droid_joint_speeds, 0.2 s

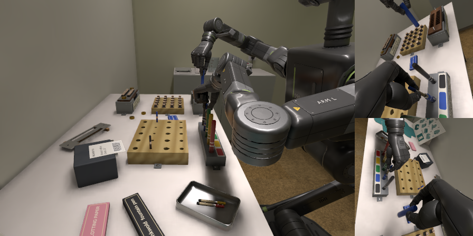R joints 146 79 -113 114 119 -72 -20, 412 -294 240, 0 0 -100, 56 83 0, 2, tips 15 35 124, 16 59 126, 6 45 63, -10 43 56, -22 42 51. L joints 88 18 -74 115 60 -71 37, 412 -104 127, 5 -9 -100, -50 86 -10, 0, tips 15 -38 124, 16 -54 126, 7 -45 63, -10 -43 56, -22 -42 51. Torso joints 181. Base. Camera 522 641 402, 1 -92 -39, -100 -1 1

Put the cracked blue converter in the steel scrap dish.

[0.00, 0.00, 0.00, 0.00, 0.00, 0.00, 0.00, 1.00, 0.000, 0.000, 0.000, 0.000, 0.000, 0.000, 0.000, 0.000, 0.000, 0.000, 0.000, 0.000, 0.000, 0.000, 0.000, 0.23, -0.01, 0.17, -0.02, 0.29, -0.14, -0.02, 0.99, -0.004, 0.019, 0.008, -0.005, -0.020, 0.010, 0.000, 0.000, 0.000, 0.000, 0.000, 0.000, 0.000, 0.000, 0.000, 0.000, 0.000, 0.000, 0.00]
